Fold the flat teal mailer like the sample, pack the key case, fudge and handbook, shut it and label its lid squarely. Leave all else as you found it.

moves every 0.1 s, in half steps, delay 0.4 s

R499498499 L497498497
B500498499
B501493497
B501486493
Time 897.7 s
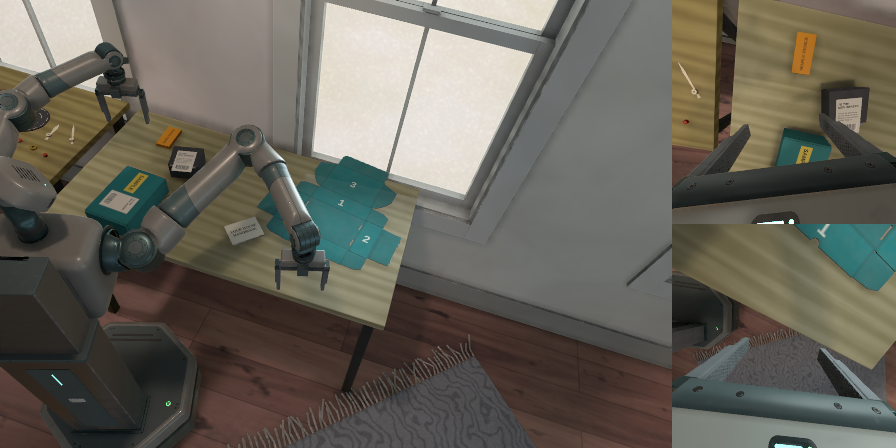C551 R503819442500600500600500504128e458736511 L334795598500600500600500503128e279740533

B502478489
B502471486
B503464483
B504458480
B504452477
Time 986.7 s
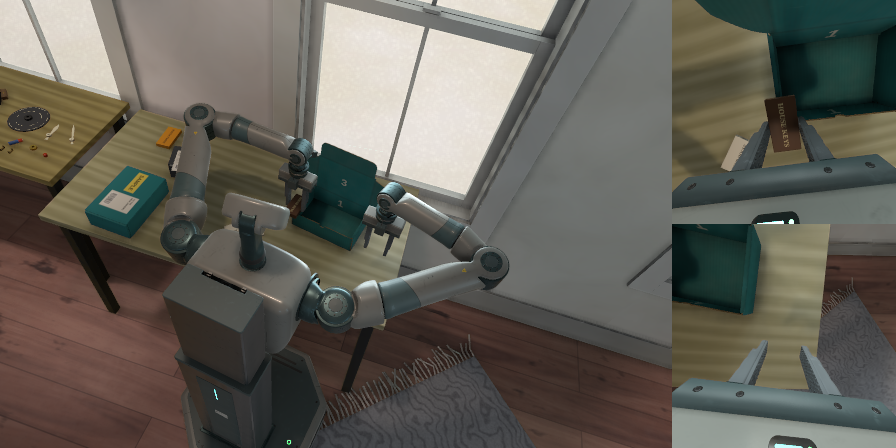C551 R566816481500600500591500459060e630753421 L498822529499600500590501457052e415749548

L642488496
L613508498
L576530498
L541532499
L516522500
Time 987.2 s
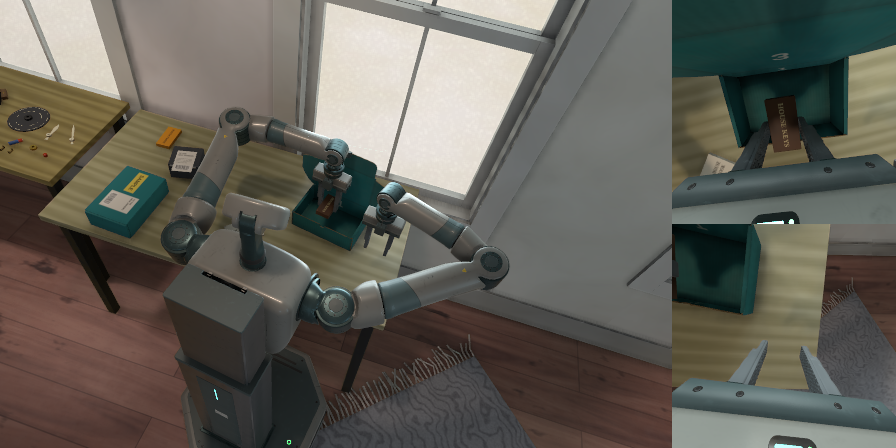C551 R566816481500600500591500459060e630753421 L528819529499600500589501455052e443748545

hold
hold
hold
L501542498
L501584498501502502500e501556510
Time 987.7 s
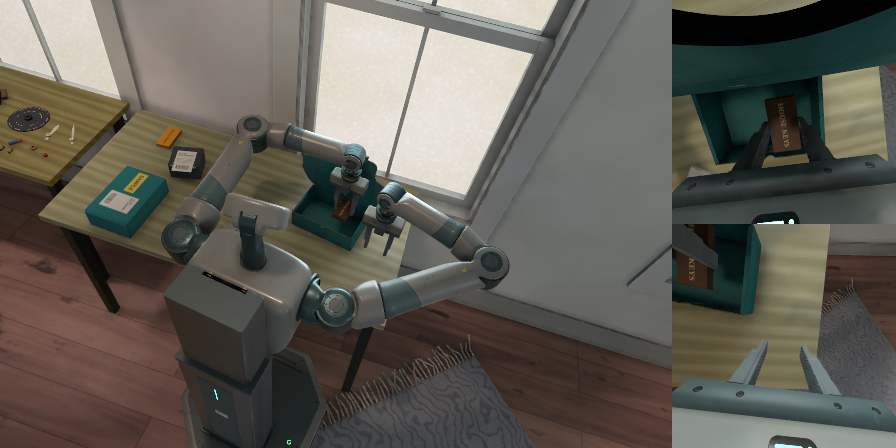C551 R566816481500600500591500459060e630753421 L540823529500600500589500455052e457751541

L501620496e503576512
R501502498 L501626496e503578510
L501604496500500500500
L499574496
L499540496
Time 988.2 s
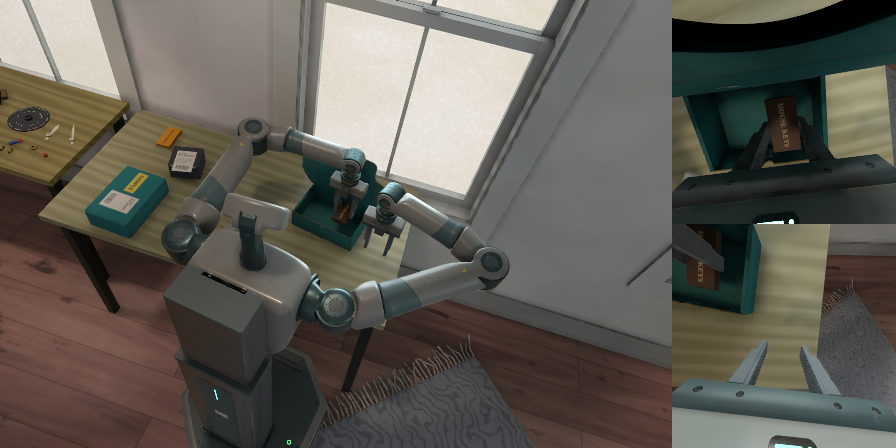C551 R566816481499600500591500459060e630753421 L540830529500600500589500455052e458754541

L499518496500500500514
hold
hold
hold
L501500498
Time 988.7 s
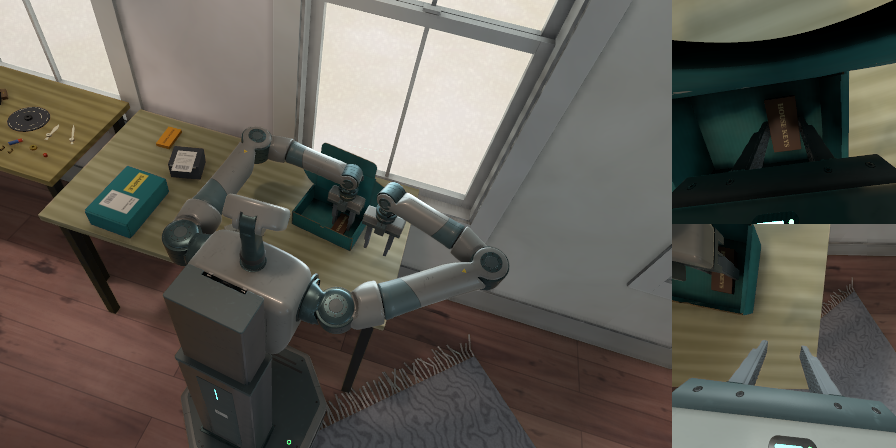C551 R566816481500600500591500459060e630753421 L540846529500600500589501455052e459764542

hold
L501500498
hold
hold
L501458496
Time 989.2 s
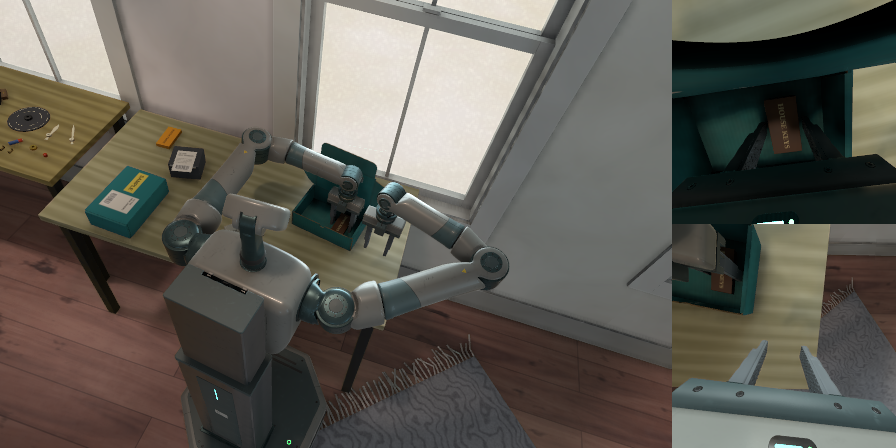C551 R566816481499600500591500459060e630753421 L540847529499600500589501454066e459765542

L501416496e488456501
L500380494e487438499
L496370493500500500500e485432498
L480376495e467436501
L459388503
L427420512
L398452520
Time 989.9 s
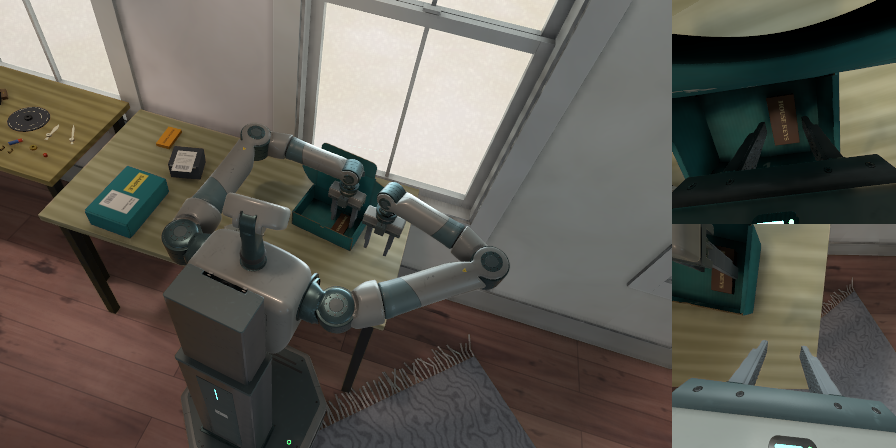C551 R566816481499600500591500459060e630752421 L540838529499600500589501455066e459759542

L378480530
L372490540
L375496551e368512524
L383496564e372510517
L393496577
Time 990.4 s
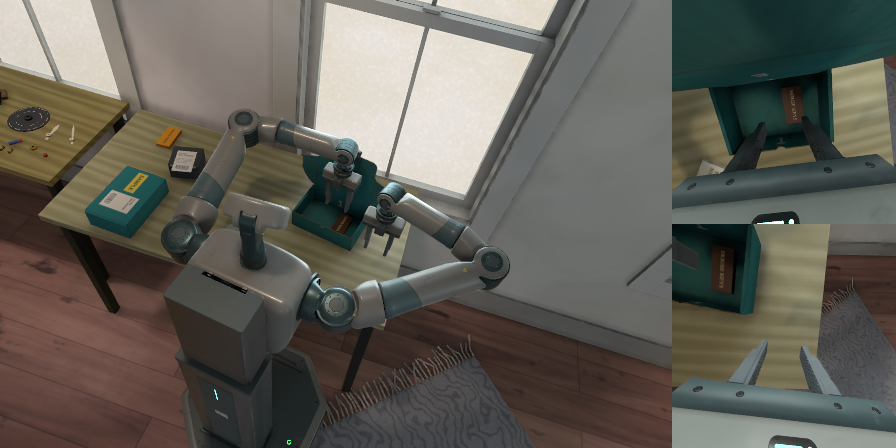C551 R566816481499600500591501459060e630752421 L531818530500600500589500454066e448747543

L400496590
L407496598
L415498598
L439498571
hold
